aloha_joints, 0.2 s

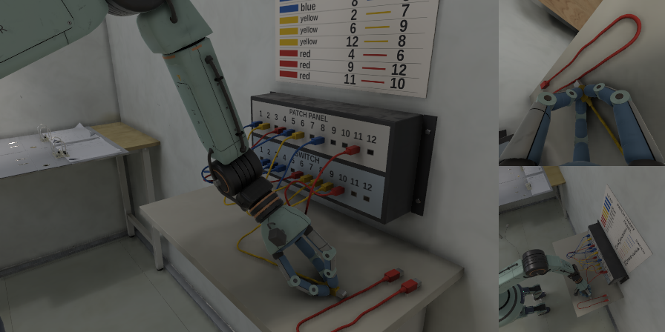R joints 2 50 102 89 -43 152, 530 -190 16, 25 -69 -68, -22 64 -73, 8, tips 0 -7 145, 13 5 146, -13 6 145. Torso joints 284. Base. Camera 126 -531 414, 55 76 -34, 80 -59 -3
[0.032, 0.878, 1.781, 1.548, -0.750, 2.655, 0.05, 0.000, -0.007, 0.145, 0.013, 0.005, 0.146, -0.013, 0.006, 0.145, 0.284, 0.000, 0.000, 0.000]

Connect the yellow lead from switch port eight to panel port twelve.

[0.032, 0.858, 1.804, 1.546, -0.749, 2.658, 0.00, 0.000, -0.001, 0.142, 0.001, 0.001, 0.140, -0.001, 0.001, 0.140, 0.284, 0.000, 0.000, 0.000]
